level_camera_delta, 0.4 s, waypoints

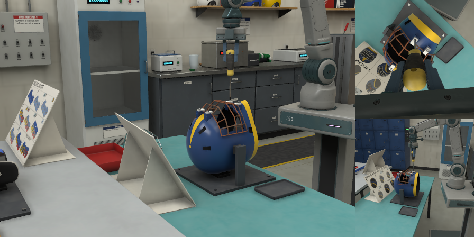R 207 118 1605, -1 100 0, 96 1 -27, 31. Base. Camera 1331, 0 22 98, 100 1 0

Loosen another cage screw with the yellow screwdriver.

R503503499501404500490 B500500500
